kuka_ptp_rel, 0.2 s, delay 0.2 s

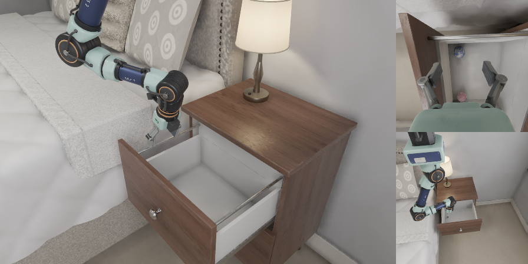R joints 61 -42 124 9 -99 -151, 41 1 723, 0 33 -94, 100 0 0, 86. Torso joints 267. Base. Camera -398 -702 1309, 53 63 -56, 76 -65 0

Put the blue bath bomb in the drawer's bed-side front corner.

PTP_REL {A1 -0.83, A2 0.37, A3 2.83, A4 0.46, A5 -2.99, A6 1.50}
GRIP(86.0)
